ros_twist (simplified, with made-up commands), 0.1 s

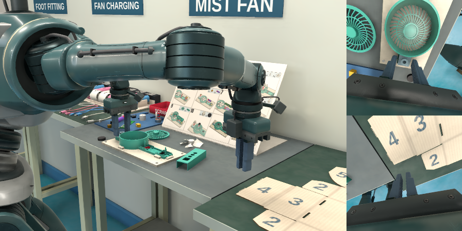R 439 -339 98, 0 0 -100, 3 -100 0, 10. L 349 207 40, 0 -1 -100, -97 -24 0, 36. Base. Camera -109 -980 452, 47 84 -27, 87 -49 0

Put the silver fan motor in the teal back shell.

right_twist: {linear: {x: 0.000, y: 0.000, z: 0.000}, angular: {x: 0.00, y: 0.00, z: 0.00}}
right_gripper: {position: 0.010}
left_twist: {linear: {x: 0.054, y: 0.047, z: 0.066}, angular: {x: 0.00, y: -0.02, z: -0.60}}
left_gripper: {position: 0.036}
cmd_vel: {linear: {x: 0.000, y: 0.000}, angular: {z: 0.00}}
